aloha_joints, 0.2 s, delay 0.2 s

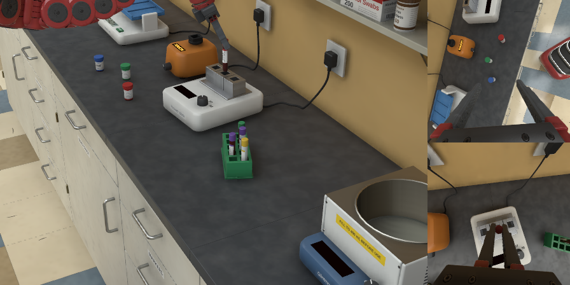R joints 10 23 22 12 9 -32 -164, 600 -629 204, 20 -37 -91, -88 -48 1, 13. L joints 25 22 -33 15 -8 -40 93, 636 -100 270, 12 -41 -91, -87 40 -29, 80. Torso joints 834. Camera -1100 -1074 929, 83 23 -51, 27 -96 -1
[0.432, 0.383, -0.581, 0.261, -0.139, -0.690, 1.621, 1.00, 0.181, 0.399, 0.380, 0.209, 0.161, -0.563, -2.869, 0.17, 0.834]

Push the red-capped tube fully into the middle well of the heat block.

[0.433, 0.383, -0.581, 0.261, -0.139, -0.690, 1.621, 1.00, 0.182, 0.391, 0.379, 0.208, 0.172, -0.556, -2.859, 0.05, 0.834]
